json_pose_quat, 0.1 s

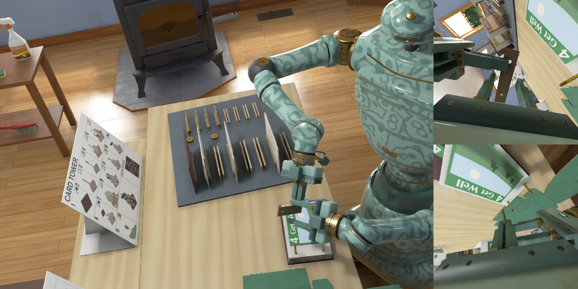R 592 1 149, 58 30 -76, -24 95 19, 3. L 624 16 159, 24 -95 -19, 60 30 -74, 44. Base. Camera 1203 673 1257, -37 -64 -67, -77 62 -16
{"right": {"position": [0.592, 0.001, 0.149], "rotation": [0.320, -0.082, 0.935, 0.130], "gripper": 0.003}, "left": {"position": [0.624, 0.016, 0.159], "rotation": [0.293, 0.179, 0.750, -0.566], "gripper": 0.044}, "base": [0.000, 0.000, 0.000]}

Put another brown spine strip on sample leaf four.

{"right": {"gripper": 0.000}, "left": {"position": [0.623, 0.016, 0.160], "rotation": [0.294, 0.177, 0.750, -0.565], "gripper": 0.004}}
